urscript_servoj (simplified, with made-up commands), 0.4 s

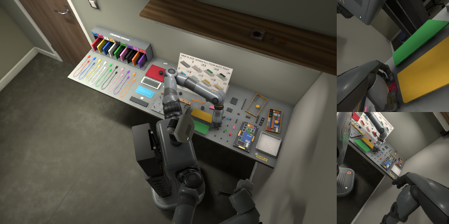R joints 95 142 -62 125 -44 91 144, 276 -317 1179, -4 -24 -97, 65 73 -21, 96, tips 17 -13 122, 29 106 123, 6 107 125, -18 107 121. L joints 6 81 -21 131 110 -65 -86, 370 210 802, 16 -13 -98, 47 88 -4, 11, tips 17 -25 108, 25 -62 109, 6 -44 74, -13 -40 66. Torso joints 578. Base. Camera 14 -427 2304, 2 48 -88, 98 -20 -8
right: servoj([1.6658, 2.4714, -1.0788, 2.1772, -0.7733, 1.5943, 2.5083])
right: rq_move(0)
right: set_thumb([0.017, -0.013, 0.122])
right: set_index([0.029, 0.106, 0.123])
right: set_middle([0.006, 0.107, 0.125])
right: set_ring([-0.018, 0.107, 0.121])
left: servoj([0.1023, 1.4145, -0.3675, 2.2937, 1.9250, -1.1361, -1.4966])
left: rq_move(225)
left: set_thumb([0.017, -0.025, 0.108])
left: set_index([0.025, -0.062, 0.109])
left: set_middle([0.006, -0.044, 0.074])
left: set_ring([-0.013, -0.040, 0.066])
set_torso([0.578])
set_base([0.000, 0.000, 0.0000])

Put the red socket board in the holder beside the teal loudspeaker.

right: set_index([0.029, 0.106, 0.124])
left: rq_move(255)
left: set_thumb([0.018, -0.030, 0.106])
left: set_index([0.024, -0.057, 0.106])
left: set_middle([0.006, -0.044, 0.069])
left: set_ring([-0.013, -0.040, 0.061])
